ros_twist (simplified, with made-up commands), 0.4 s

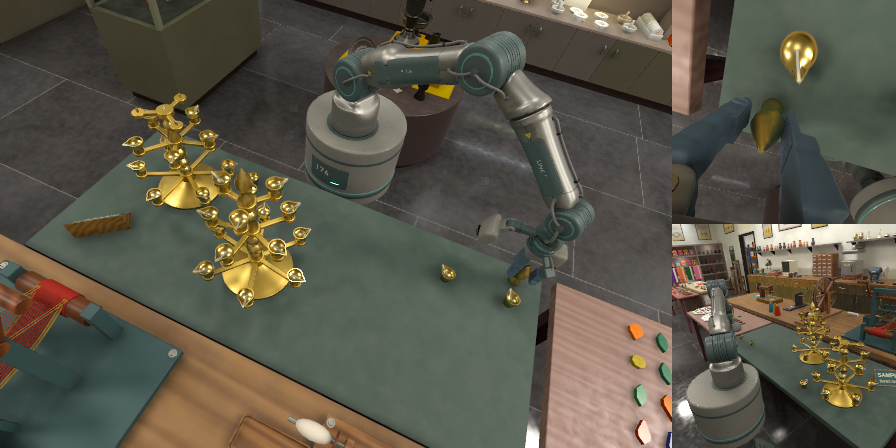R 214 644 40, 0 -1 -100, 20 -98 0, 41. Base. Camera 921 423 878, -53 -25 -81, -54 84 9

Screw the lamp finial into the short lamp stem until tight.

twist: {linear: {x: -0.001, y: 0.001, z: 0.000}, angular: {x: 0.00, y: -0.02, z: 0.00}}
gripper: {position: 0.001}
cmd_vel: {linear: {x: 0.000, y: 0.000}, angular: {z: 0.000}}
